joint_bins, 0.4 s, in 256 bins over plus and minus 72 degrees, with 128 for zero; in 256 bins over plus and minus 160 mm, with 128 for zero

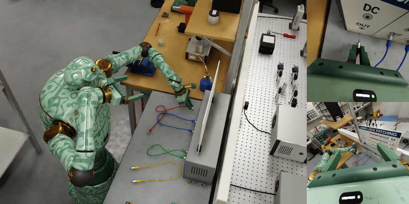R joints 116 39 -42 118 -113 86 19, 367 -46 565, 54 79 -29, 81 -58 -8, 110. L joints 86 66 -92 106 -138 68 31, 552 356 67, 51 0 -86, 2 -100 1, 12. Torso joints 346. Base. Camera 752 -866 1475, -22 63 -75, 95 32 -1

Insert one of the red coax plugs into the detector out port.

128 128 128 128 128 128 128 255 128 122 129 118 131 126 124 0 128 128 128 128
